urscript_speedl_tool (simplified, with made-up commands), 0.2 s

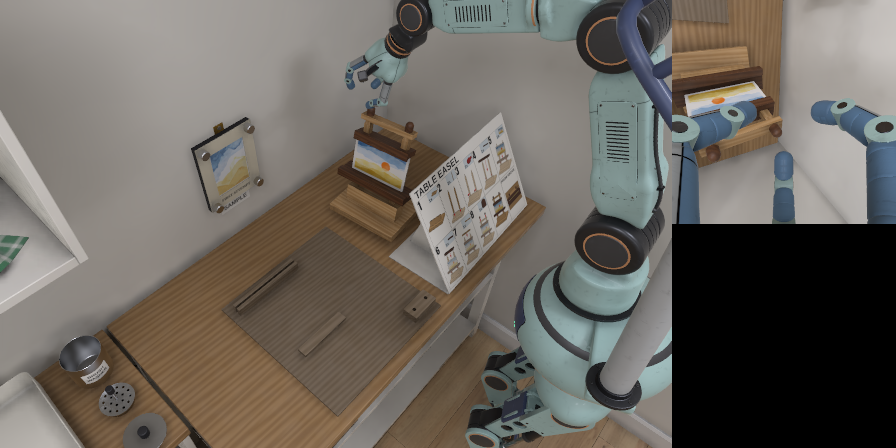R 55 642 1004, -38 87 32, -25 -43 86, 52, tips 0 -34 146, 30 17 146, -29 17 146. Base. Camera 1862, -1 73 68, 100 2 0

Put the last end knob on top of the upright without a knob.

halt
